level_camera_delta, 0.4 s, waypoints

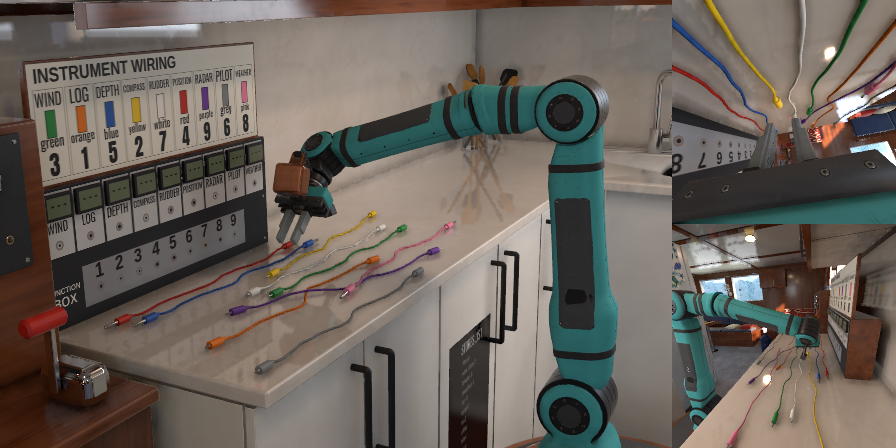R -109 471 1719, -34 64 -69, 90 0 -44, 23. Camera 541, -1 25 97, 100 2 0

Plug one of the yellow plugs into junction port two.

R496512506500499500500
